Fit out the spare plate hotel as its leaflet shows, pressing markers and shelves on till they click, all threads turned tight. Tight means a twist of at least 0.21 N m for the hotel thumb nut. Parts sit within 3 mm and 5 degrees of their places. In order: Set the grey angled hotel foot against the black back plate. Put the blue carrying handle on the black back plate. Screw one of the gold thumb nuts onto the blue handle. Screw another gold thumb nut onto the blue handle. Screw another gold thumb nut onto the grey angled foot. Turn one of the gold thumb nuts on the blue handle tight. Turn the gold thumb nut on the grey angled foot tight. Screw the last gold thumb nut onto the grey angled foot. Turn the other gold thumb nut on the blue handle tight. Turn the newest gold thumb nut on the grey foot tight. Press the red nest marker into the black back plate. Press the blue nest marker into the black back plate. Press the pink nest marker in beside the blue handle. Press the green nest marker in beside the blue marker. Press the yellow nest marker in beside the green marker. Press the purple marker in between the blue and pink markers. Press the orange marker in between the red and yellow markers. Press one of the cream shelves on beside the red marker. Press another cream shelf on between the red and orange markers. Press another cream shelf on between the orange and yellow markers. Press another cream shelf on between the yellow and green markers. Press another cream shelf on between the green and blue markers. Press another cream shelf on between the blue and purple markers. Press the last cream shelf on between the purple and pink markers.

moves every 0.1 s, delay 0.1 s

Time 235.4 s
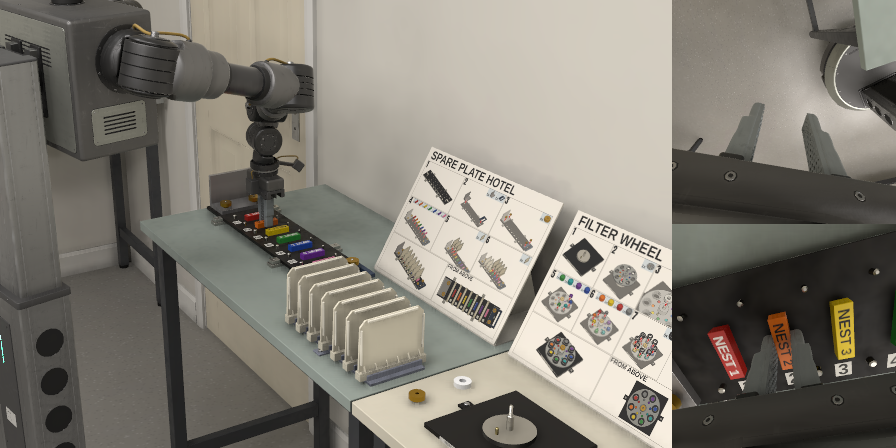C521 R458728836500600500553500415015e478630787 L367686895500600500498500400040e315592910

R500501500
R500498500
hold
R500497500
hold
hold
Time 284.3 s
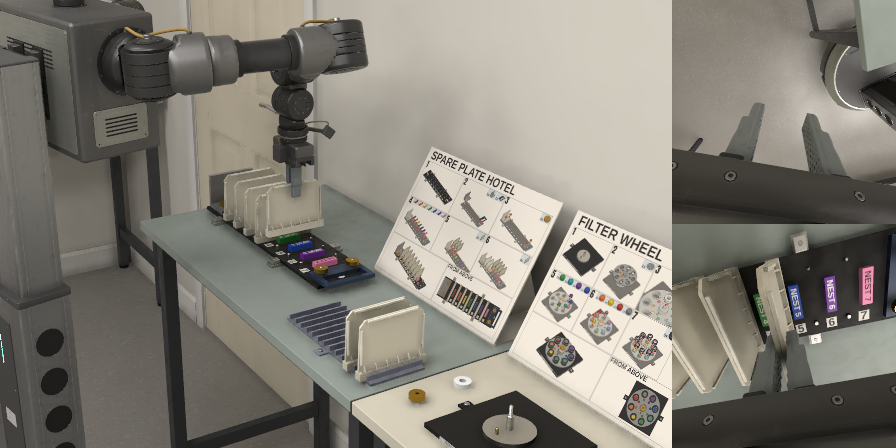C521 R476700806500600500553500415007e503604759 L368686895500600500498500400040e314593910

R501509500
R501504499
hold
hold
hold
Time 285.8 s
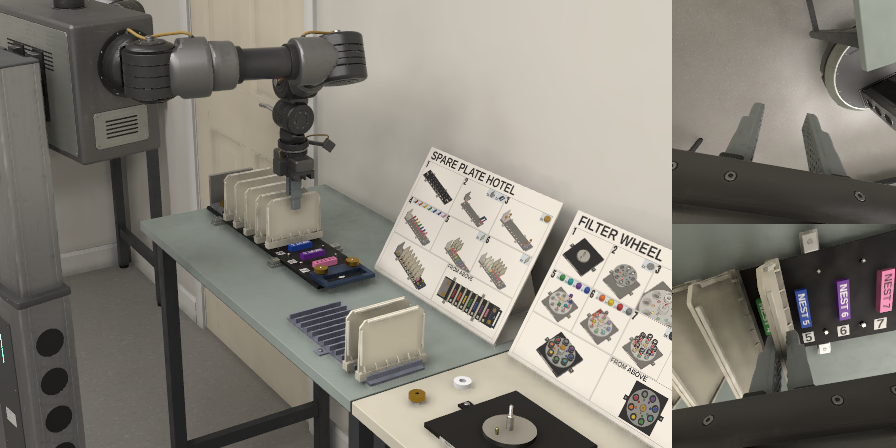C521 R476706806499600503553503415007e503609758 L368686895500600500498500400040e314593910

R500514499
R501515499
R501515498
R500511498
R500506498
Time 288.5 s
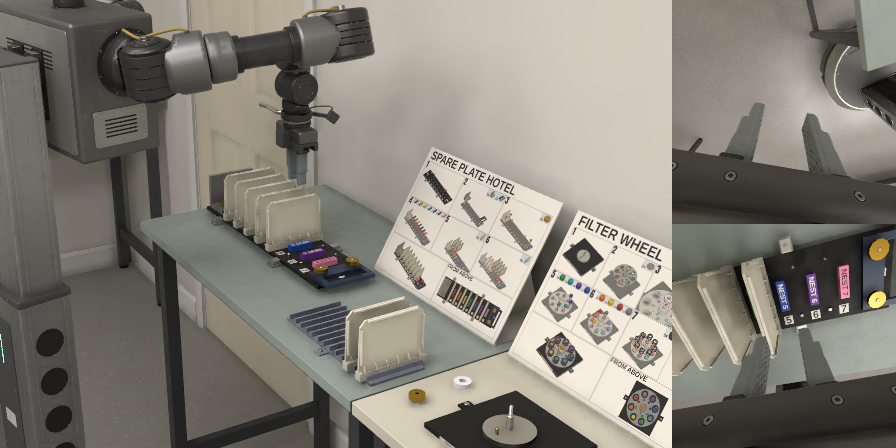C521 R480685796499600502553503415030e507593745 L367686895500600500498500400040e314593910

R522507436
R522508436
R520508437499500499500
R520507437
R520508437e486508432
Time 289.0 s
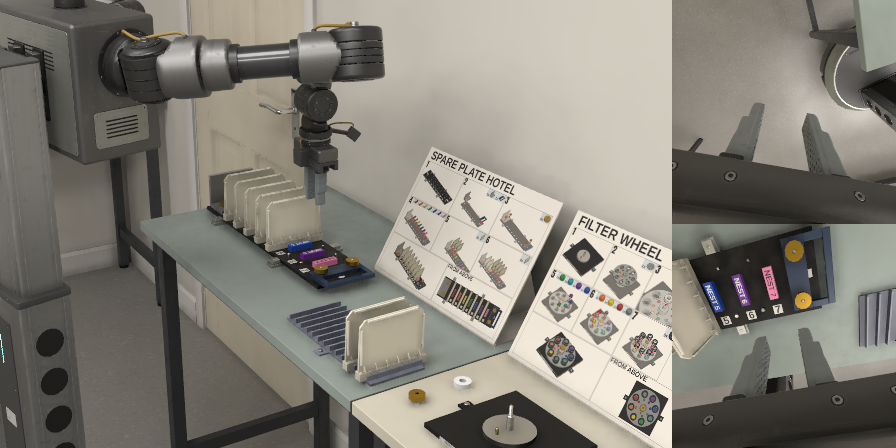C521 R492688762499600502553502415030e509597703 L368686895500600500498500400040e314593910

R521508437499500500500e481508433
R521508436e476508434
R521507436e471510437
R520507438e468513441
R520508438499500499500
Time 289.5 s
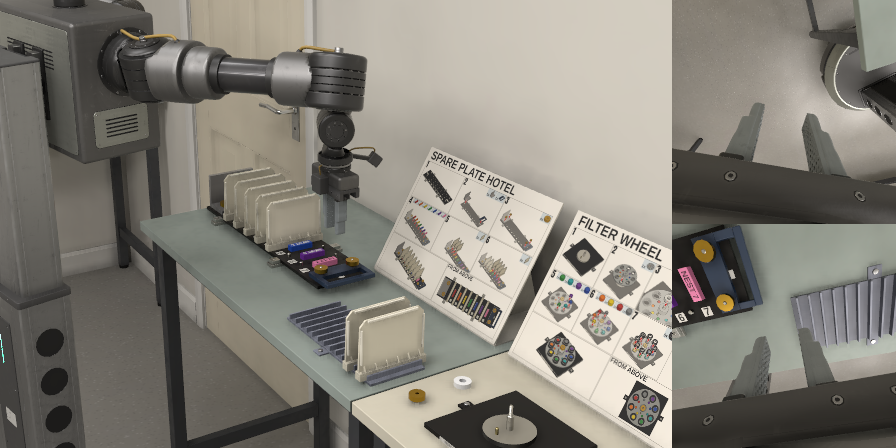C521 R503691730499600502553502415030e497602670 L368686895500600500498500400040e315593910

R520508437
R521508437
R521508437499500500500
R521507438
R520507439
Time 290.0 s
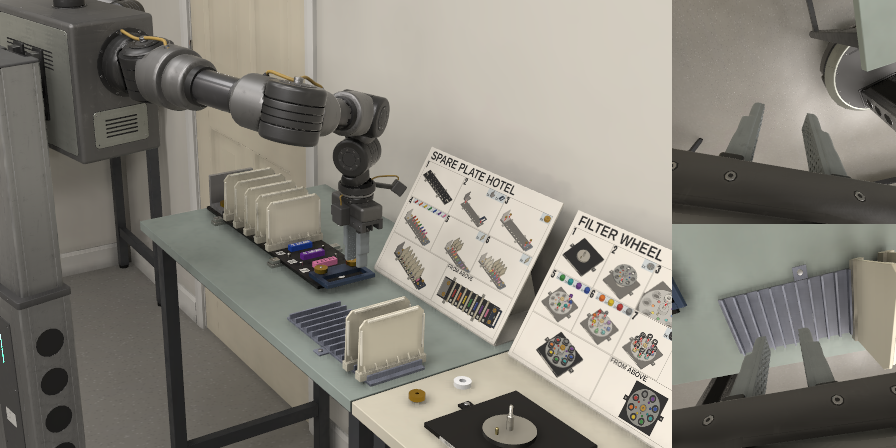C521 R513695699499600501553501415030e480608650 L368686895500600500498500400040e314593910

R519507443
R516505453499500499500
R512504466
R508502481
hold
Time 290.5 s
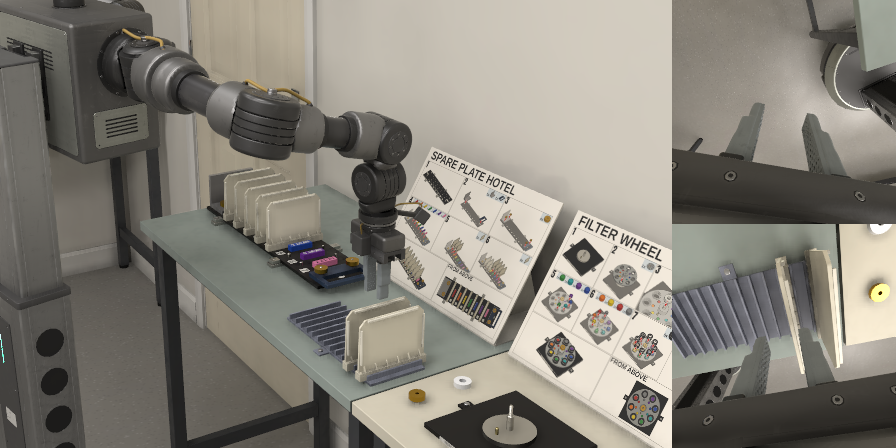C521 R521698675500600501553501415030e474609644 L368686895500600500498500400040e314593910

hold
hold
hold
hold
R499513500
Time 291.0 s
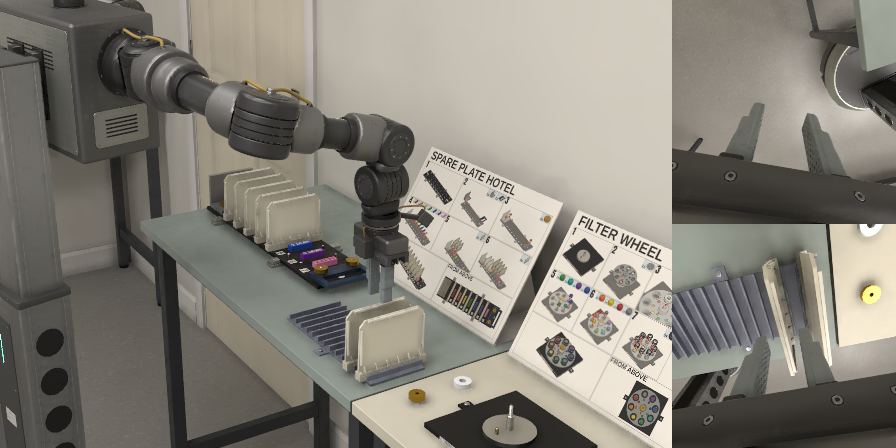C521 R522698674500600500553500415030e474609644 L368686895500600500498500400040e314593910

R499525501
R499528501
R500522501500500500470
R500513500
hold
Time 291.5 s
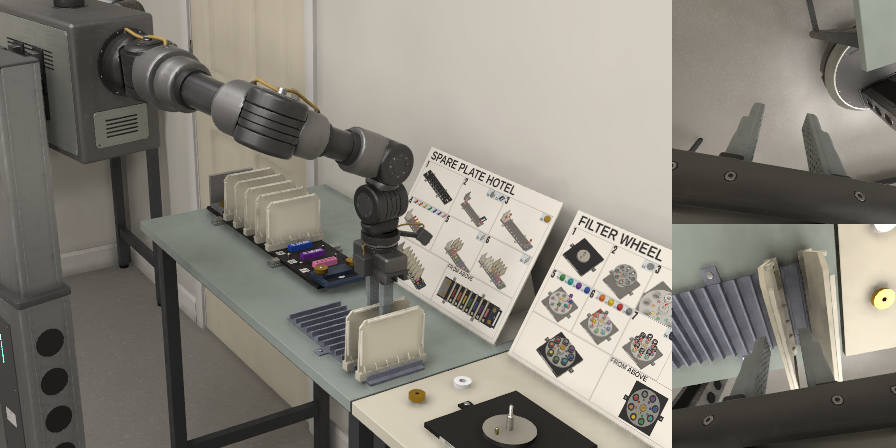C521 R522709675500600500553500415025e477609647 L368686895500600500498500400040e314593910

hold
hold
R500500500
hold
hold
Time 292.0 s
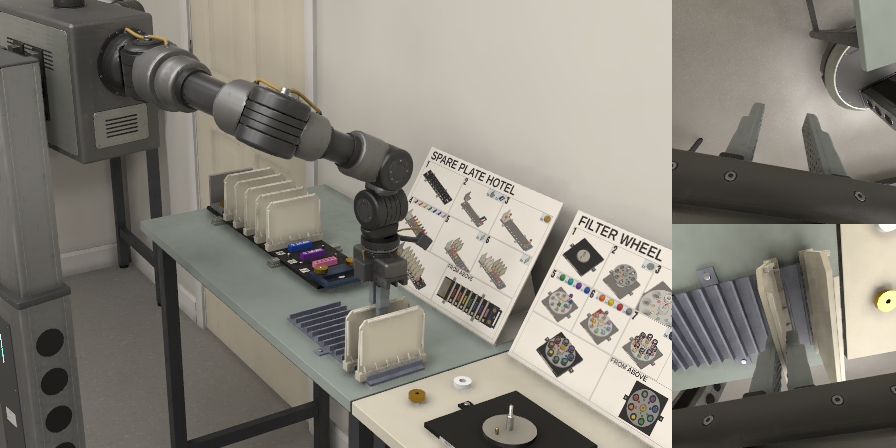C521 R521709675500600500553500415007e477609647 L368686895500600500498500400040e314593910

hold
hold
R498489505
R496478514
R490476533
R485482550
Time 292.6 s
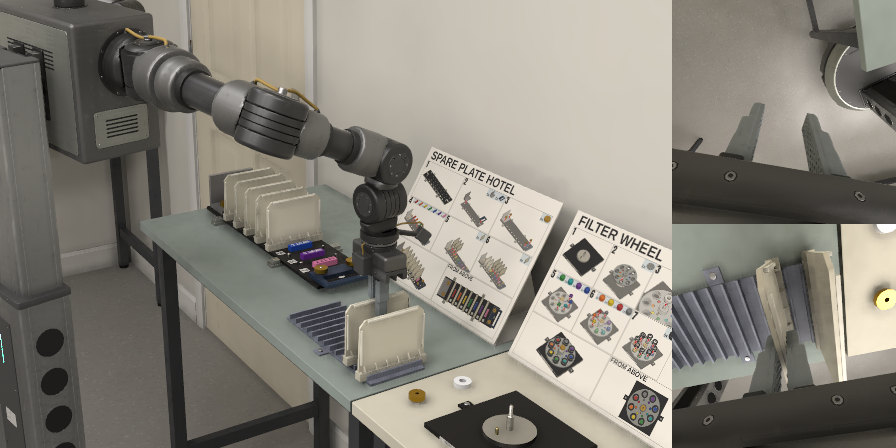C521 R520704678500600500553500415007e476608647 L368686895500600500498500400040e315593910

R482488561
R481492565
R480494567
R480495566
R479494566
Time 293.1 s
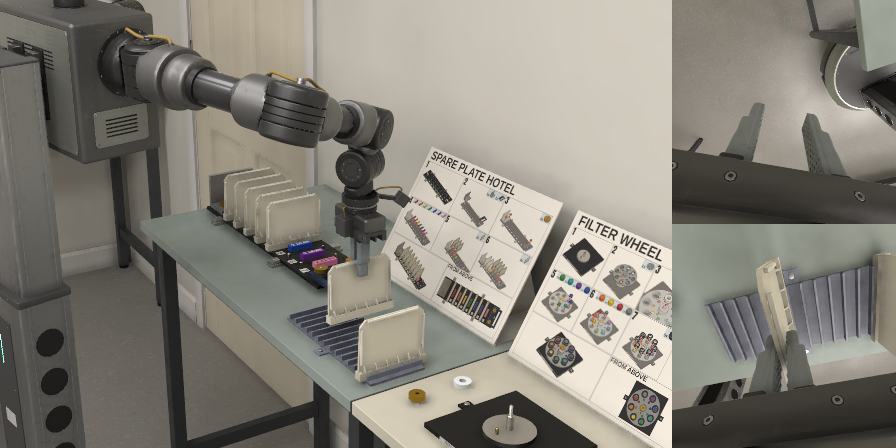C521 R511699709500600500553500415007e490607660 L368686895500600500498500400040e314593910

R479494567501500500500e536495550
R479494568e535493557
R480494567e532493562
R480494566e528496566
R480494566e523495570
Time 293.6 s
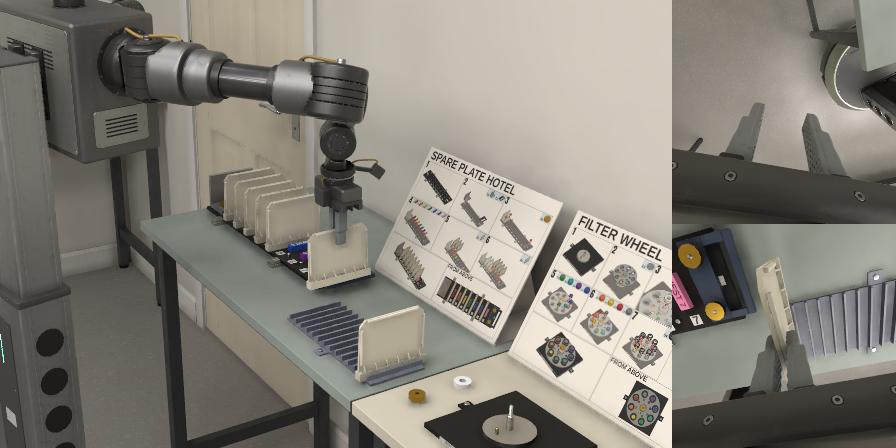C521 R500696742500600500553500415007e506604690 L368686895500600500498500400040e314593910

R480494566e518494571
R480495566501500501500e511487574
R480495566e505486574
R480495566
R480503563
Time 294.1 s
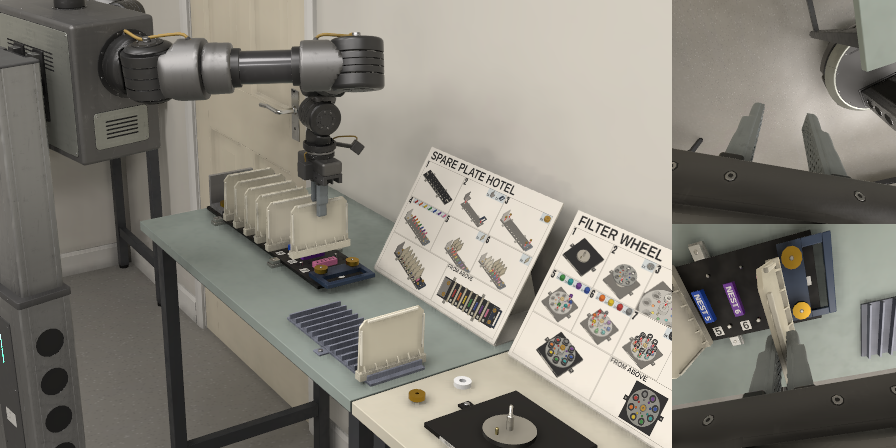C521 R490694775499600500553501415007e511600727 L368686895500600500498500400040e314593910

R482512556
R489520536
R495522517
R499518503
R500511499
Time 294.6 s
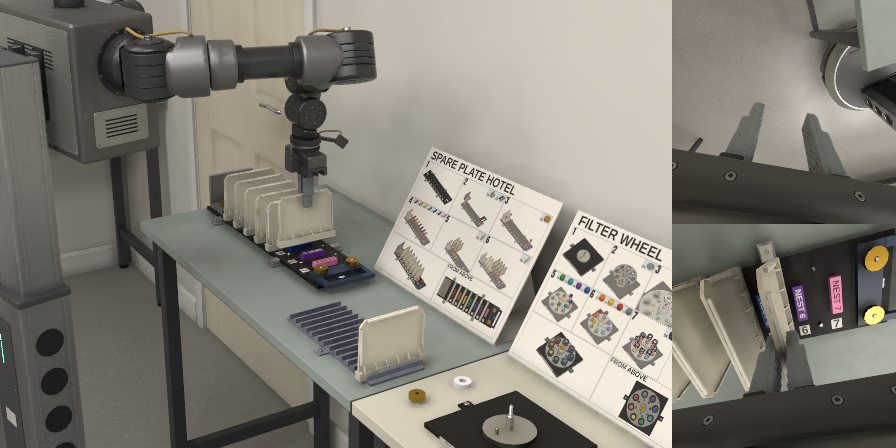C521 R484700795499600500553501415007e508605745 L368686896500600500498500400040e314593910

hold
R500501500
hold
hold
hold
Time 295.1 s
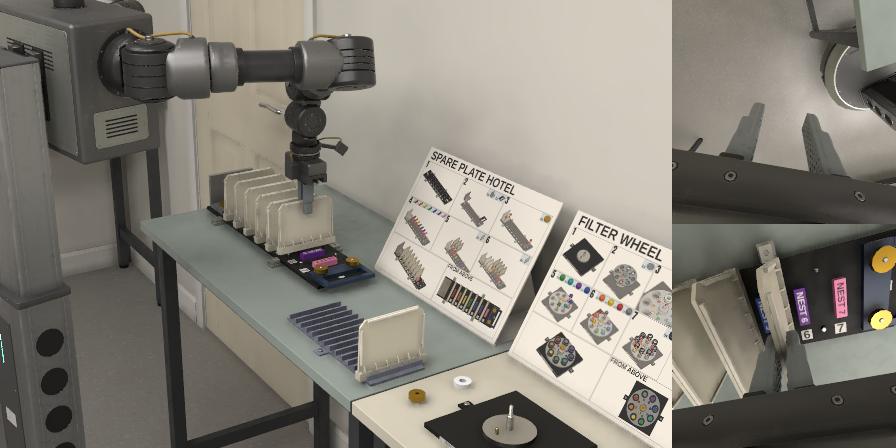C521 R484703795499600501553501415007e508607745 L368686895500600500498500400040e314593910

hold
R500500500501500500500
R500500501502500500500
R500501501502500501500
R500502500
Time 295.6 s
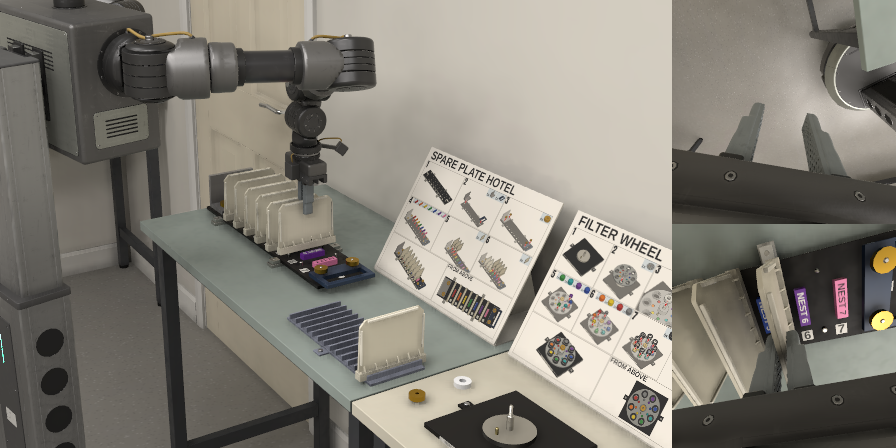C521 R484703795499600503553503415007e508608744 L368686895500600500498500400040e314593910

R500505499
R500507499
R500510500
R500512500
R500512500
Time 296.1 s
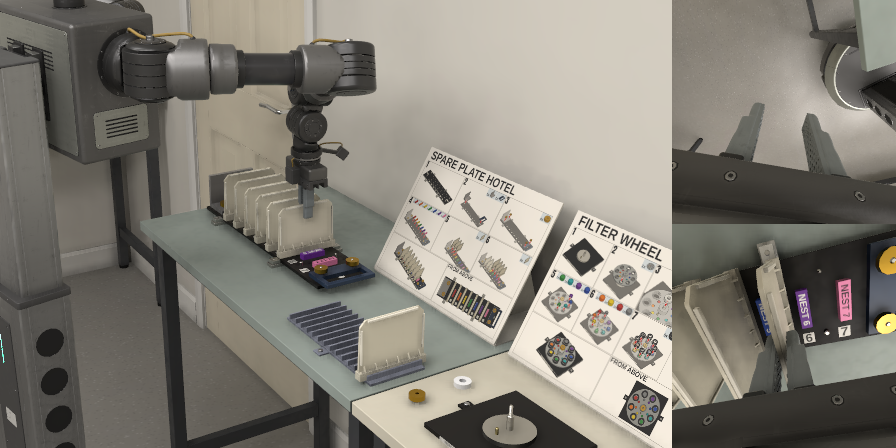C521 R484706795498600503552504415007e508610744 L368686895500600500498500400040e314593910

R500515499e499508502
R501516499e499508502
R500514499e499505503
R500509499e499504503
R500504499
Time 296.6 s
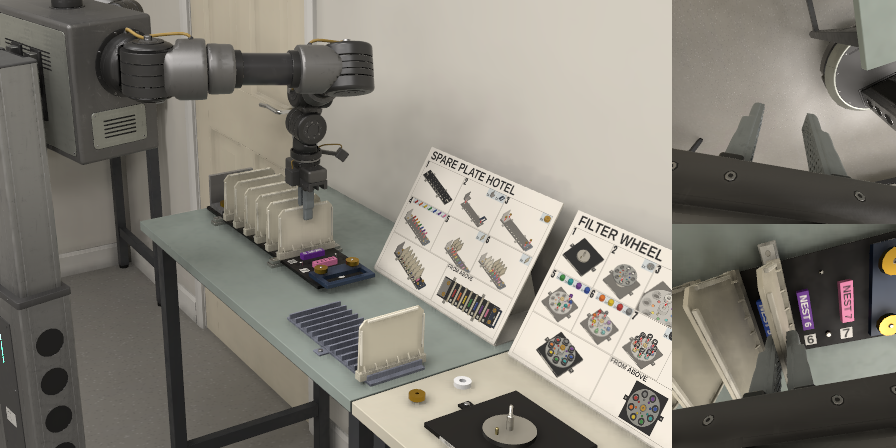C521 R484707795499600504552504415007e508610744 L367686895500600500498500400040e314593910

R500500499
R500498499
R500497499
hold
hold
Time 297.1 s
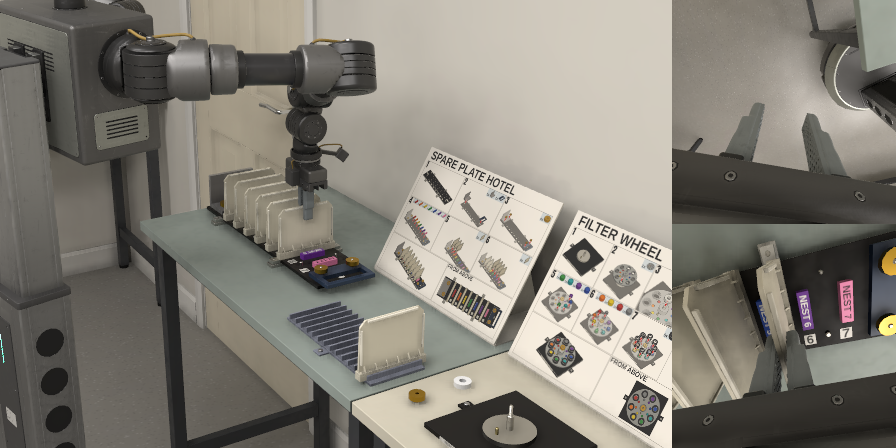C521 R484707795499600503552504415007e508609744 L368686895500600500498500400040e314593910

R500499500
R499500500500500500523
hold
hold
R500501499
R500498499
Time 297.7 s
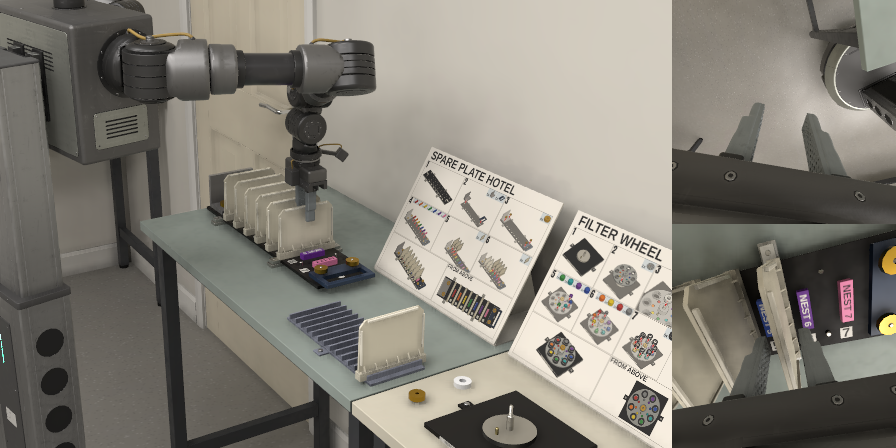C521 R484707795499600503552504415030e508609744 L368686895500600500498500400040e314593910

R500487499
R501473498
R504461490
R507457478
R513471459499500500500
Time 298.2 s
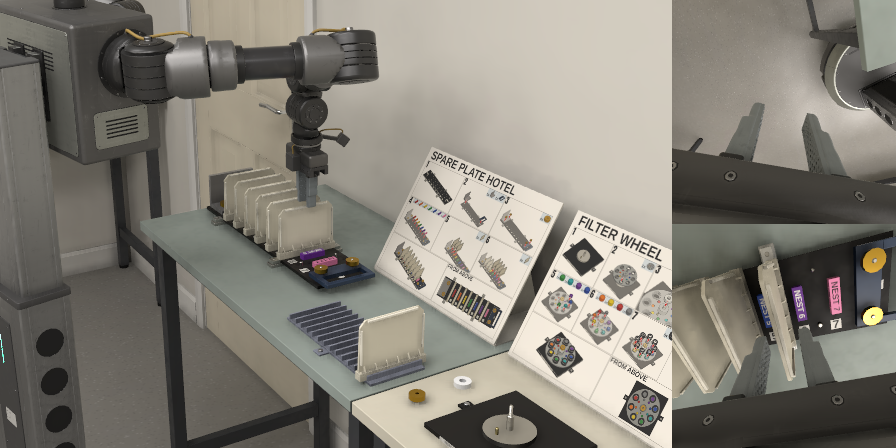C521 R485693791499600504552504415030e509600738 L368686895500600500498500400040e314593910

R518490443e506491440
R521503434e502501433
R522505433e497503430
R522505433e491504429
R521505434499500500500
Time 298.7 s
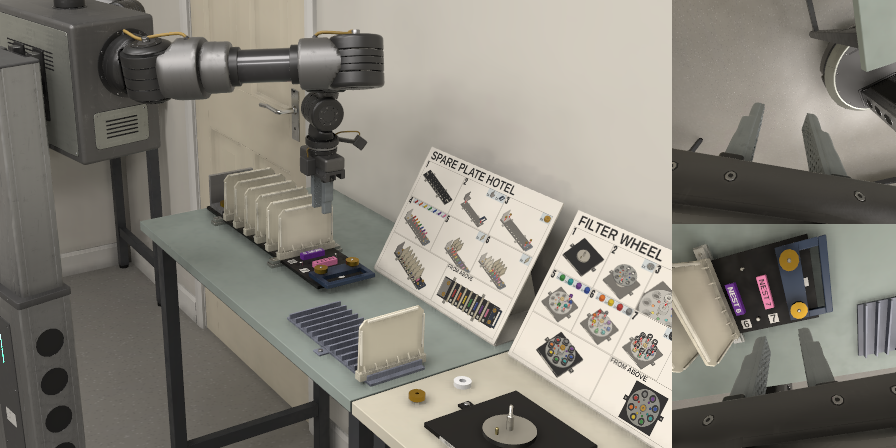C521 R496692760499600503553503415030e510599704 L368686895500600500498500400040e314593910

R520504435
R521504434
R521505433499500499500
R522505433
R521505434
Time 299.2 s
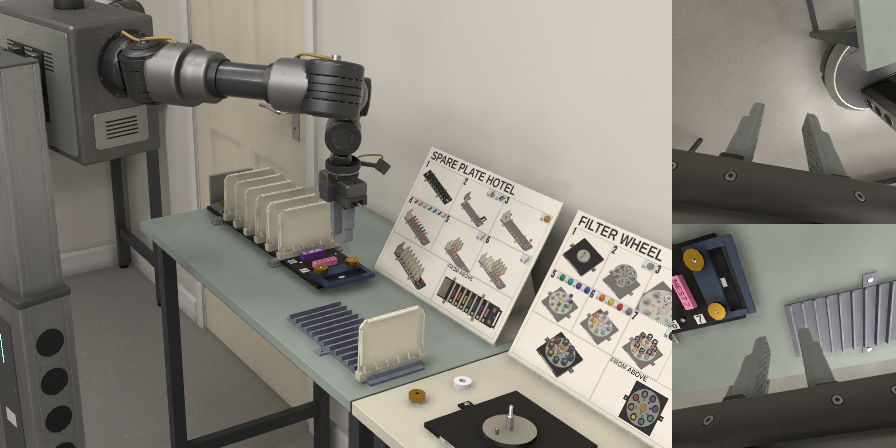C521 R507694727499600502553502415030e497604670 L368686895500600500498500400040e314593910

R521504435499500500500
R521504434
R522504434498500499500
R522505434
R522505434
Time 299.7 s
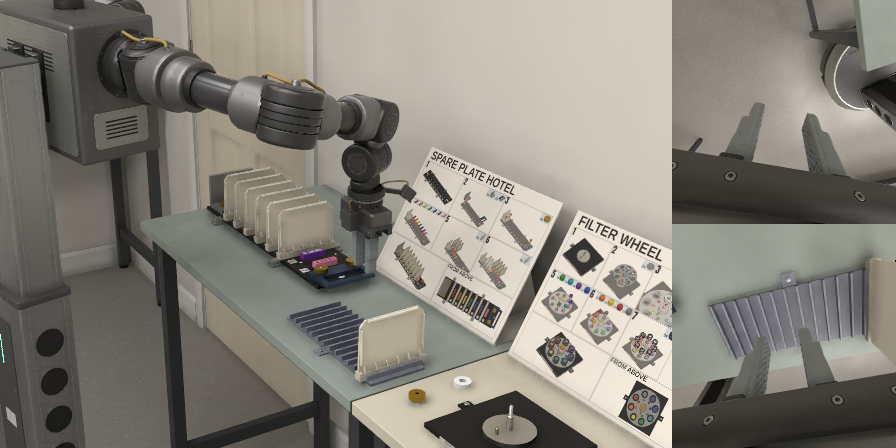C521 R518696695500600501553501415030e481608651 L368686895500600500498500400040e314593910

R521505435
R520504440
R517503450
R514502463
R509501480
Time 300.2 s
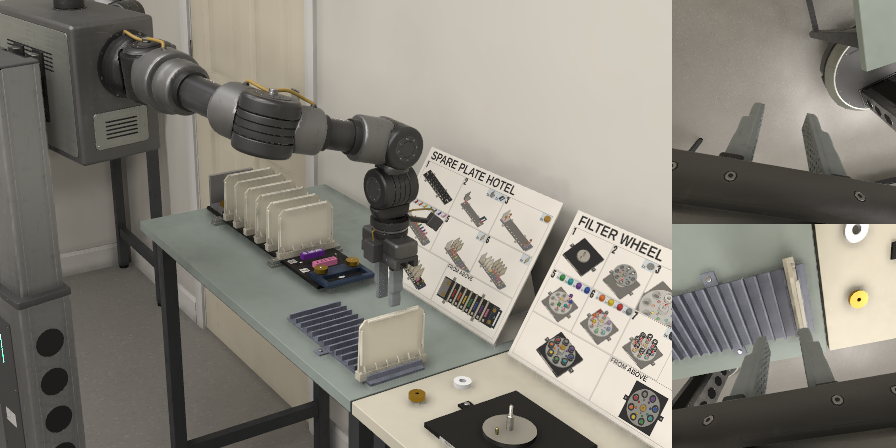C521 R527698667500600501553501415030e474609645 L368686895500600500498500400040e314593910

hold
hold
hold
hold
R500500500
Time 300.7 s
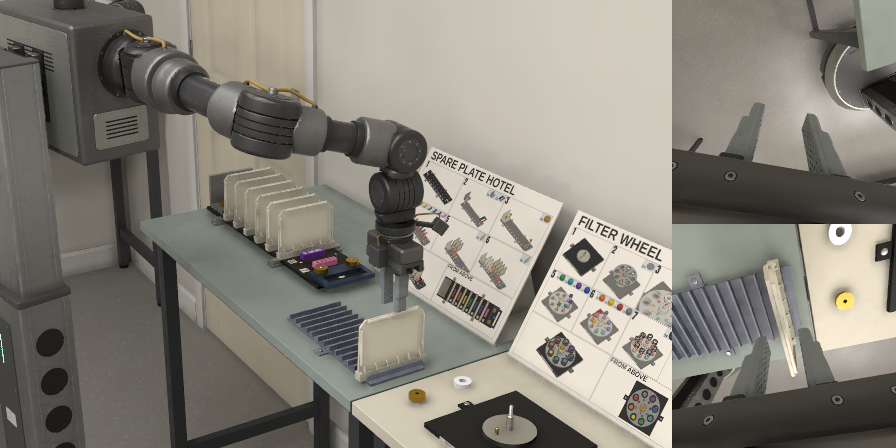C521 R528698665500600500553500415030e475609645 L368686895500600500498500400040e314593910

R500502500
R499512500
R499523500
R499527500
R500522500500500500470
R500513500
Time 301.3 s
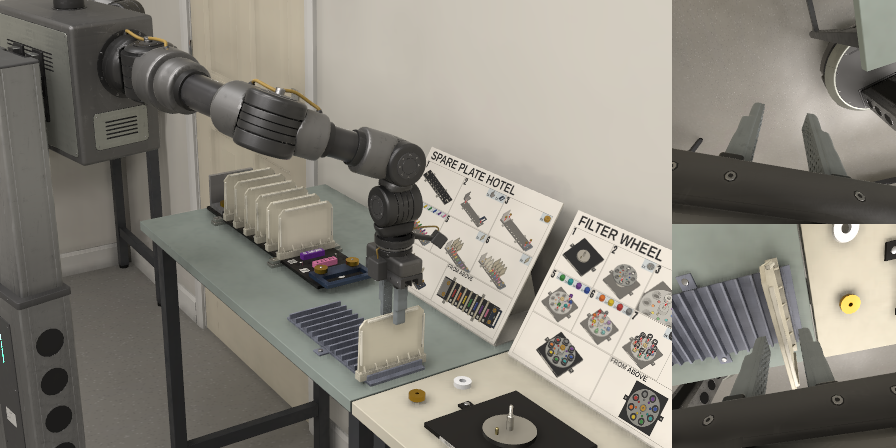C521 R527707665500600500553500415030e477609647 L368686895500600500498500400040e314593910

R500505500
hold
hold
hold
hold
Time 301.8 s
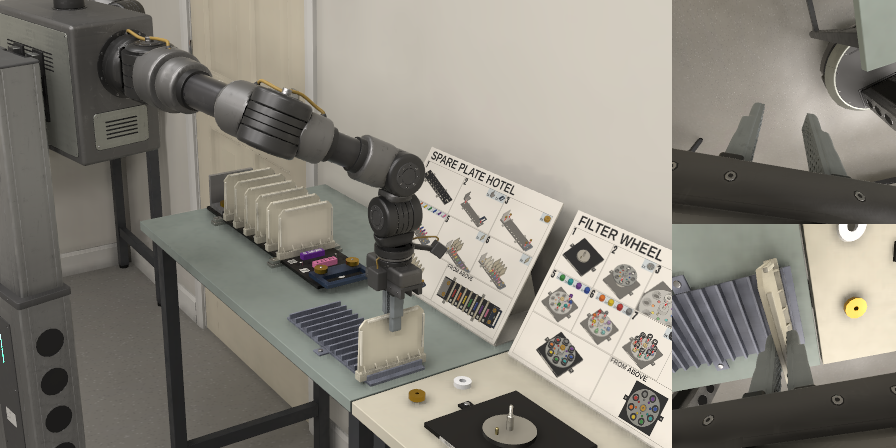C521 R527709665500600500553500415007e478609648 L368686895500600500498500400040e314593910

hold
hold
R499489506
R496479513
R491477531
R485481548
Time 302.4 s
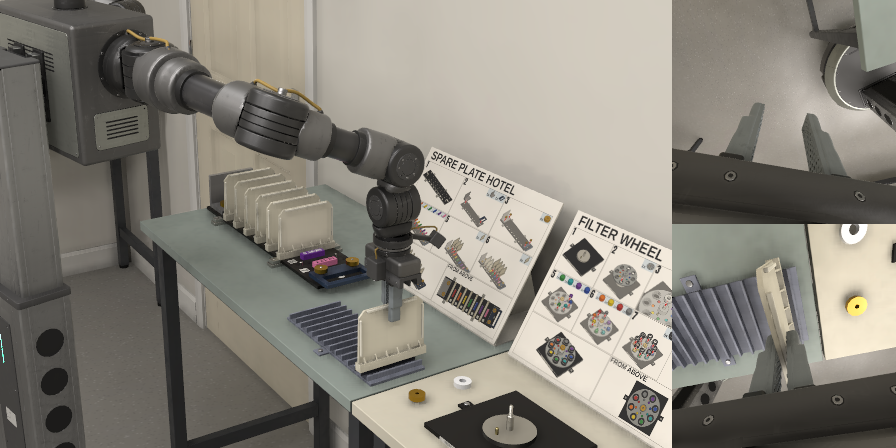C521 R526704669500600500553500415007e476609647 L368686895500600500498500400040e314593910

R482487560
R481492564
R481495565
R481495565
R481494565e531493533 Le500500499
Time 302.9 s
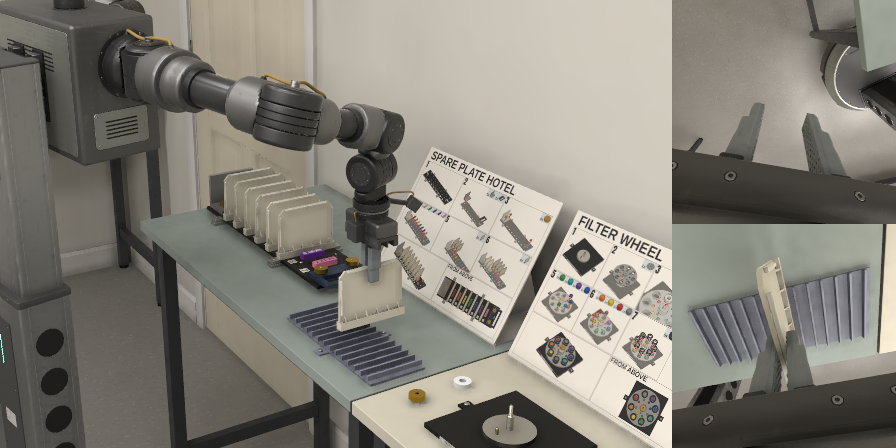C521 R517699699500600500553500415007e483608652 L368686895500600500498500400040e314593910

R480494565
R482493565
R480495566
R481494565
R480494565
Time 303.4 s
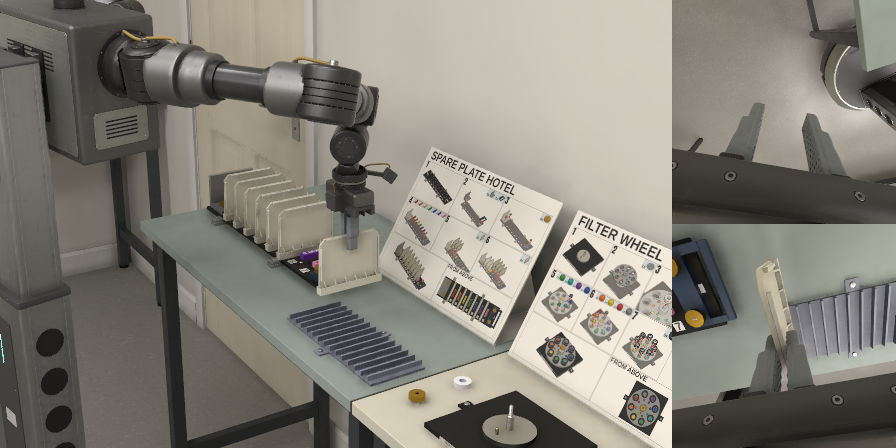C521 R506696734500600500553500415007e502604679 L368686895500600500498500400040e314593910

R480494565501500500500
R480494565e520494566
R481494565e515493568
R481496565e510496570
R482504562e505503567
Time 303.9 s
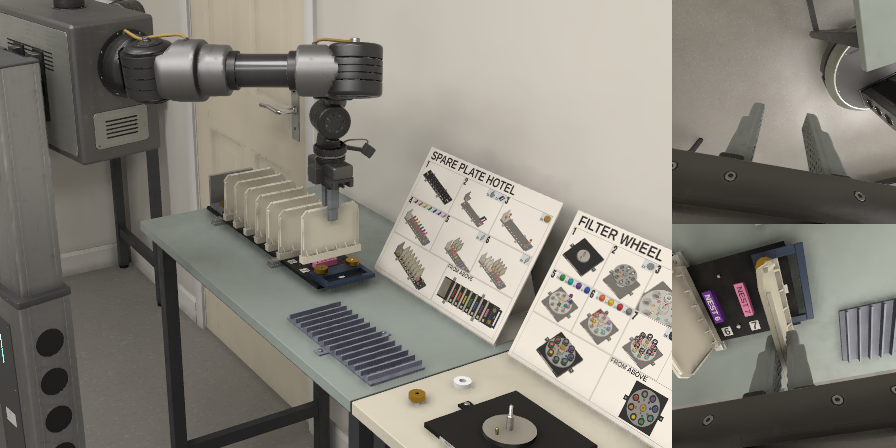C521 R496694767500600500553500415007e511601713 L368686895500600500498500400040e314593910

R484512554e500508560
R489520536e499513539 Le500500500
R495522516501500500500e498514518
R499517503
R500511499
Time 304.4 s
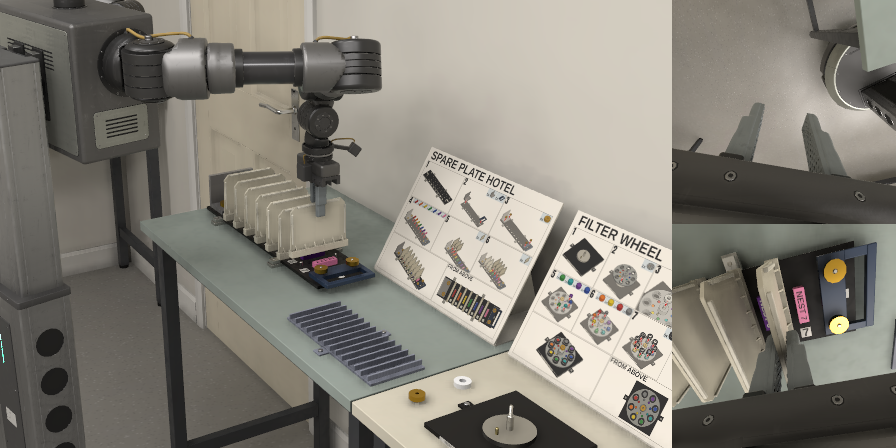C521 R491701783500600500553500415007e511606731 L368686896500600500498500400040e314593910

hold
hold
hold
hold
R500500500
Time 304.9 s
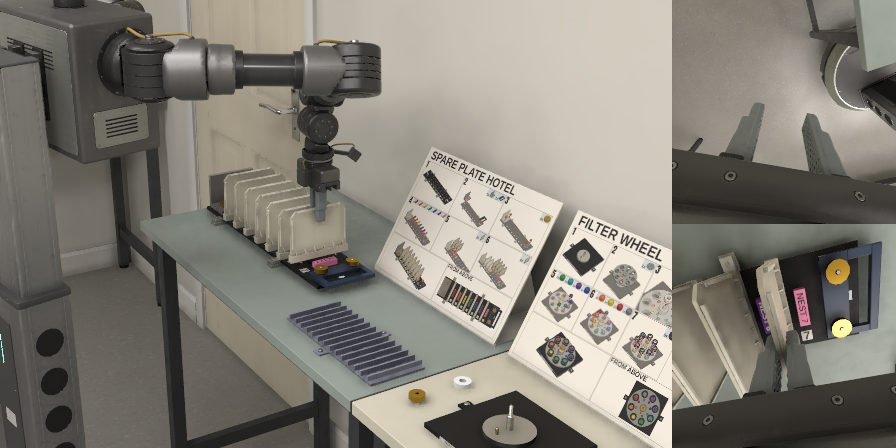C521 R491703783500600501553501415007e510608731 L368686895500600500498500400040e314593910

hold
hold
R500501500501500501500
R500502500
R500505499
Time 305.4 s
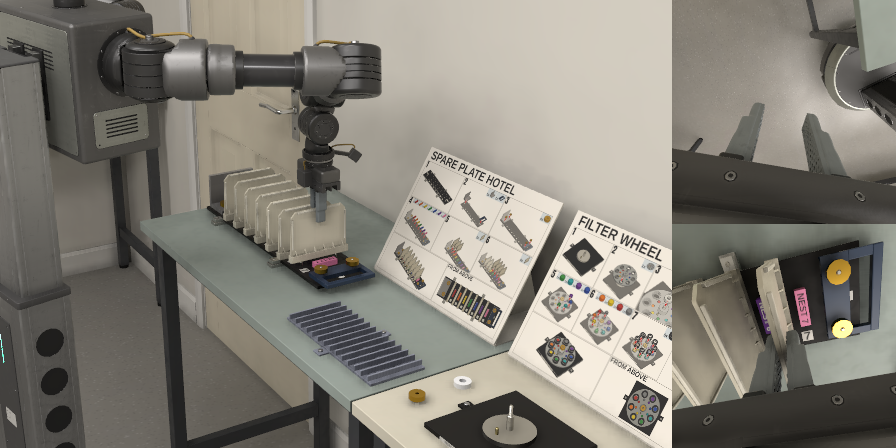C521 R491704783499600501553502415007e510608731 L368686895500600500498500400040e314593910

R500508499
R500511500
R500512500
R500512500
R500516499
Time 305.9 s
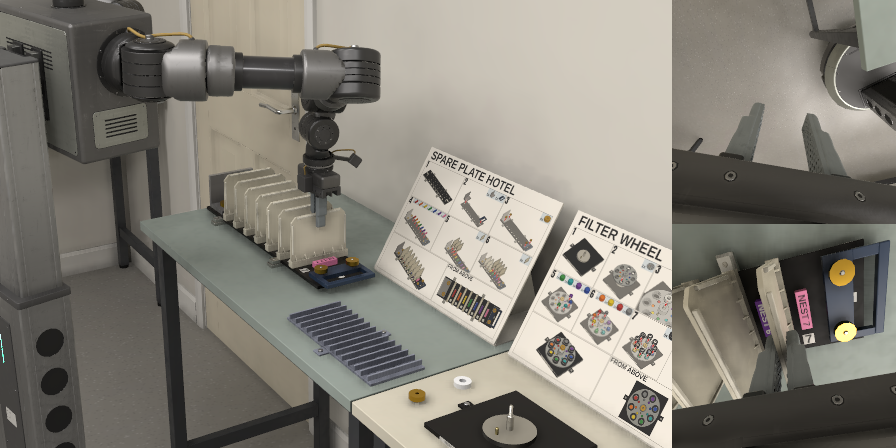C521 R491706783499600502553502415007e510610731 L367686895500600500498500400040e315593910

hold
hold
R500510499
R500504499
R500501499
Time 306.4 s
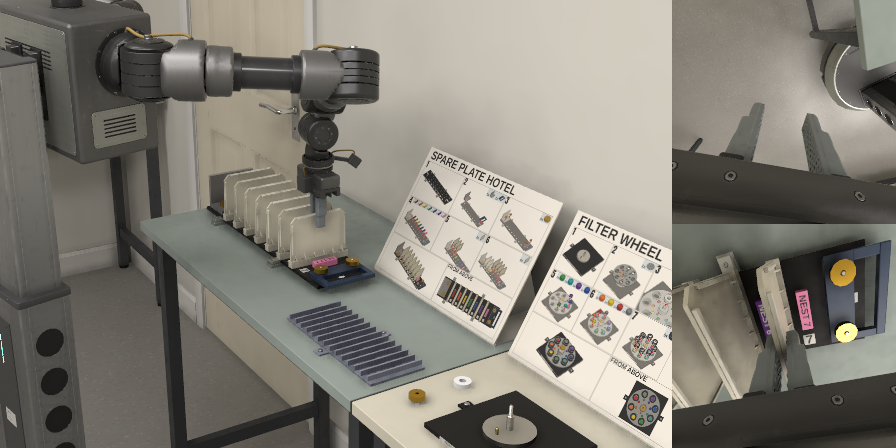C521 R491707783499600502553502415007e510610731 L367686895500600500498500400040e315593910

R500498499
hold
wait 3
R500499500
R500500500499499500523
hold
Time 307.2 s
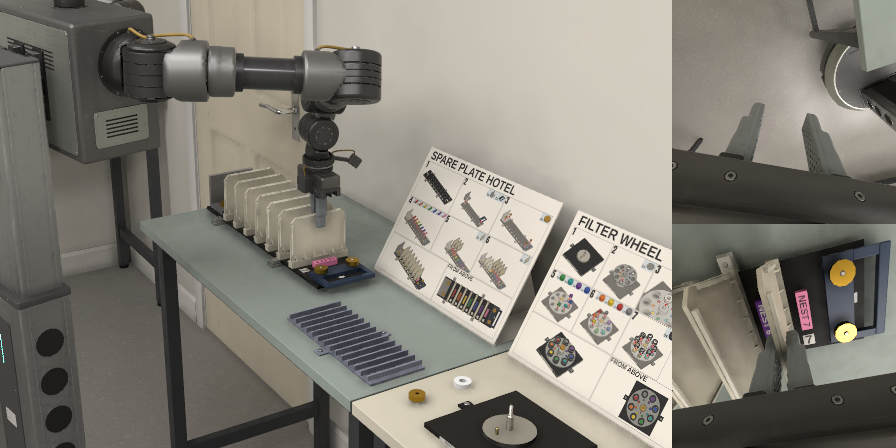C521 R491707783499600502553502415007e510610731 L368686895500600500498500400040e314593910

hold
R500501500500500501500
R500499499
R500488499
R499474499
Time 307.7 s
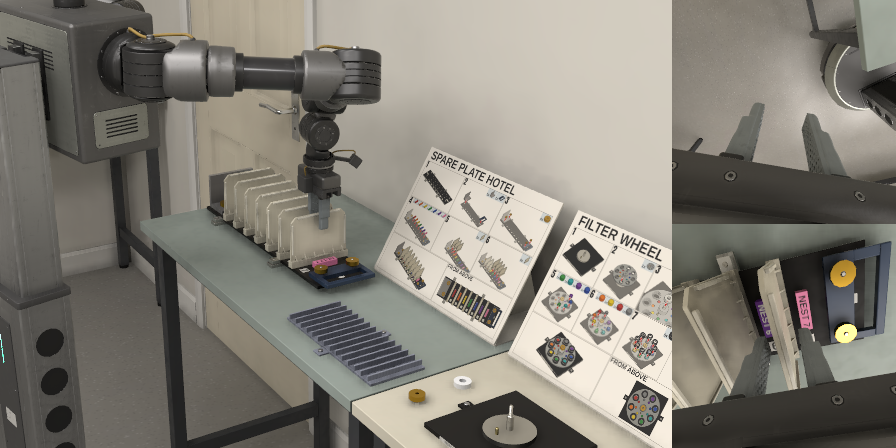C521 R491706783499600502553502415030e510609730 L368686895500600500498500400040e314593910

R499459495
R498450488500500500530e499461487
R497454471499500499500e499454473
R494465454e497462459
R493482443e496482448
